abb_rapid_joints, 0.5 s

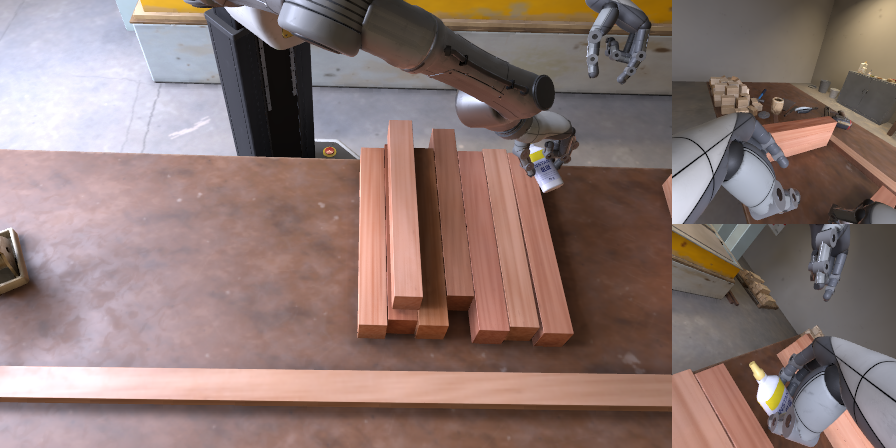R joints 110 34 -117 89 -112 7 -141, 651 75 136, 29 10 -95, 38 90 21, 30, tips 15 26 134, 26 72 136, 6 72 135, -11 47 60. L joints 60 80 -64 133 32 -56 133, 643 214 266, 36 -61 -70, -87 -50 -1, 17, tips 15 -27 134, 17 -74 136, 7 -47 80, -11 -44 72. Torso joints 662. Camera 869 -648 899, -41 38 -83, 68 73 0
T_ROB_R: MoveAbsJ [109.9,33.8,-117.0,89.2,-112.2,6.8,-141.0], vmax, fine, tool0;
T_ROB_R: g_MoveTo 30.4;
T_ROB_R: Set_thumb [14.5,25.7,133.8];
T_ROB_R: Set_index [25.6,72.4,135.6];
T_ROB_R: Set_middle [5.5,72.3,135.0];
T_ROB_R: Set_ring [-10.8,46.8,60.2];
T_ROB_L: MoveAbsJ [60.0,79.6,-63.7,133.2,32.4,-56.0,133.2], vmax, fine, tool0;
T_ROB_L: g_MoveTo 17.4;
T_ROB_L: Set_thumb [14.6,-26.8,134.3];
T_ROB_L: Set_index [16.8,-73.8,135.7];
T_ROB_L: Set_middle [6.5,-47.0,80.2];
T_ROB_L: Set_ring [-10.7,-43.6,71.7];
Set_torso [661.9];

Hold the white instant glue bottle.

T_ROB_R: MoveAbsJ [100.5,41.0,-107.9,89.2,-104.6,7.7,-139.2], vmax, fine, tool0;
T_ROB_R: g_MoveTo 15.8;
T_ROB_R: Set_thumb [18.5,68.8,115.8];
T_ROB_R: Set_index [22.6,48.6,127.3];
T_ROB_R: Set_middle [5.3,50.5,125.0];
T_ROB_R: Set_ring [-10.8,47.1,60.1];
T_ROB_L: MoveAbsJ [59.9,79.7,-63.7,133.3,32.4,-55.9,133.2], vmax, fine, tool0;
T_ROB_L: g_MoveTo 17.1;
T_ROB_L: Set_thumb [14.2,-27.0,133.8];
T_ROB_L: Set_index [16.0,-73.4,135.2];
T_ROB_L: Set_middle [6.4,-46.9,80.5];
T_ROB_L: Set_ring [-10.7,-43.2,71.6];
